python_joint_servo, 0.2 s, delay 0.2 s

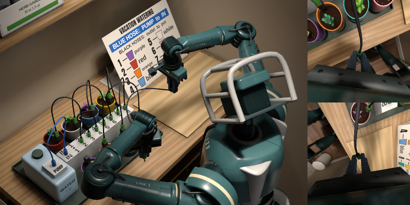R joints 117 52 -99 111 -72 100 -14, 402 -231 230, -2 -9 -100, 96 -29 1, 14. L joints 107 30 -100 121 -85 74 43, 366 43 141, 11 -14 -98, -74 -67 1, 14. Torso joints 374. Base. Camera -238 1006 1488, 37 -62 -69, -86 -51 1
right.servo_j([2.045, 0.901, -1.730, 1.937, -1.251, 1.749, -0.247])
right.gripper.move(0.014)
left.servo_j([1.859, 0.528, -1.739, 2.115, -1.480, 1.284, 0.744])
left.gripper.move(0.014)
torso.move(0.374)
base.move(0.000, 0.000, 0.000)

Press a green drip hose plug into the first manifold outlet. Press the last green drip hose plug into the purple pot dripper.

right.servo_j([2.045, 0.903, -1.729, 1.939, -1.251, 1.748, -0.248])
right.gripper.move(0.000)
left.servo_j([1.860, 0.526, -1.740, 2.115, -1.479, 1.286, 0.745])
left.gripper.move(0.000)
base.move(0.000, 0.008, 0.041)
